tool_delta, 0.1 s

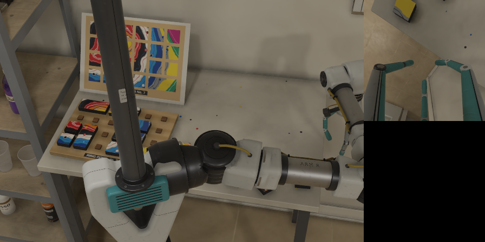R 442 1298 1185, -1 100 0, 16 0 99, 68, tips 0 -40 200, 35 20 199, -35 20 199. Base. Camera 1356, -4 70 71, 100 6 0

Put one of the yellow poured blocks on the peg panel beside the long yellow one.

R504497496500499500500t500500500i500500500m500500500 B479546500
